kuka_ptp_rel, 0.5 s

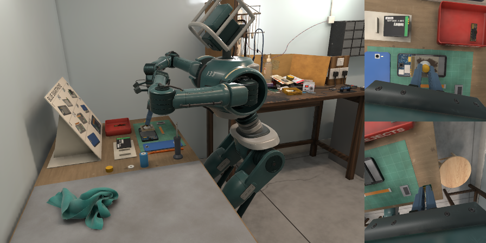R joints 113 69 -108 133 -80 88 -120, 326 -256 59, -1 1 -100, 3 -100 -1, 6. L joints 91 7 -86 110 -108 95 92, 387 -57 63, 34 -5 -94, -15 -99 0, 16. Torso joints 259. Base. Camera 499 1144 480, -21 -92 -33, -97 24 -4

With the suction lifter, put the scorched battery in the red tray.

R: PTP_REL {A1 -0.03, A2 0.01, A3 -0.01, A4 -0.04, A5 -0.01, A6 -0.01, A7 -0.05}
R: GRIP(0.0)
L: PTP_REL {A1 1.47, A2 -2.42, A3 1.32, A4 -6.29, A5 1.30, A6 -0.08, A7 -3.92}
L: GRIP(0.4)
